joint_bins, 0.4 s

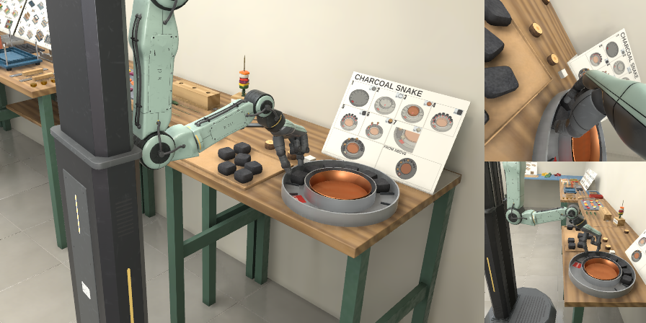R joints 4 -12 117 -3 -64 -27, 507 -47 57, 10 -33 -94, 96 27 0, 31, tips 19 21 149, 19 90 150, 8 54 76, -13 52 68. Torso joints 765. Base. Camera -647 -1196 836, 57 70 -43, 78 -63 3

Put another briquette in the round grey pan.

107 129 143 143 109 119 65 128 129 128 128 128 128 128 127 136 128 126 135 128 128 128 128
